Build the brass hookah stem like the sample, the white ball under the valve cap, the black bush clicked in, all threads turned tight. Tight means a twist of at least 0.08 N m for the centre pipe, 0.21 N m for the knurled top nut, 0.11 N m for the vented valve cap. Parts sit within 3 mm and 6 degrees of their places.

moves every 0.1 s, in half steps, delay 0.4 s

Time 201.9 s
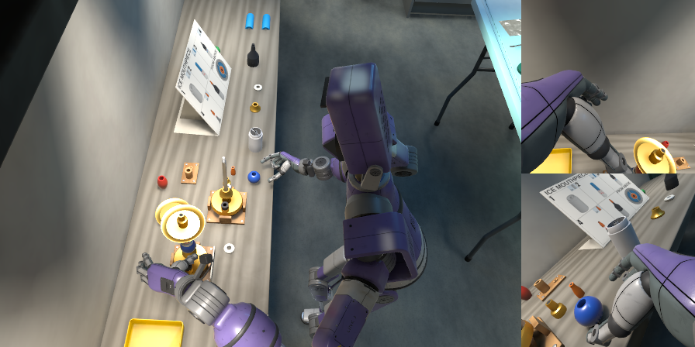C554 R513873524415546473470500595054t515500624i515594626m506543574r490540566e627822497 L451766376497564576600500505096t515512623i521394624m504394625r487393622e537774312

R459520489t500506500
R460520488t500506500i500496500
R464518490t500505500i500496500
R467518490t500505500i500496500
R477514493t500505500i500496500
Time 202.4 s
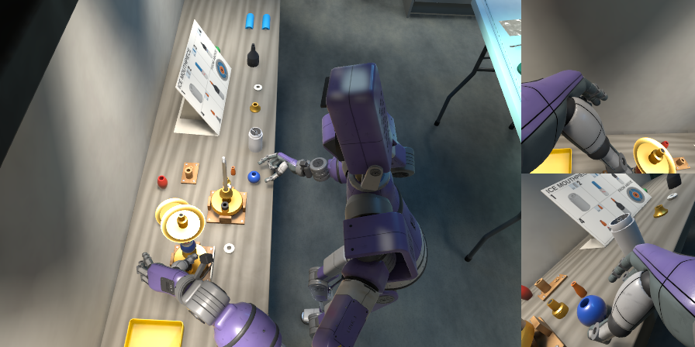C554 R509874523415545473470500595048t515505624i515590626m506543574r490540566e625823497 L451766376496564576600500505096t515512623i521394624m504394625r487393622e536774312

R486508495t500504500i500496500
Rt500503500i500496500
Rt500503500i500496500
Rt500503500i500496500
Rt500503500i500496500
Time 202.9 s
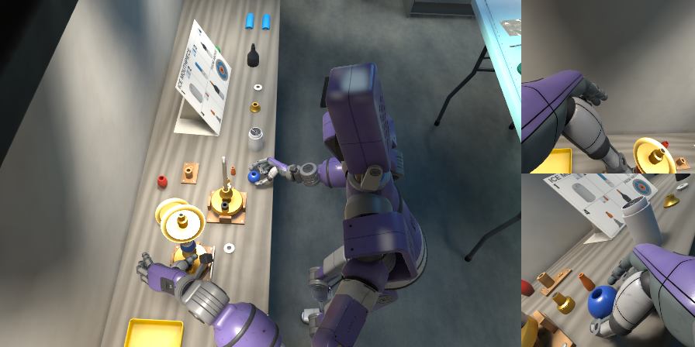C554 R501878520415545473470500595038t515512624i515585626m506543574r490540566e617829498 L451766376496564576600500505096t515512623i521394624m504394625r487393622e536774312

Rt500504500i500495500
Rt500499500i500495500
Rt500498500i500494500
Rt500502500i500498500
Rt500507500i500494499m500500499r500500499
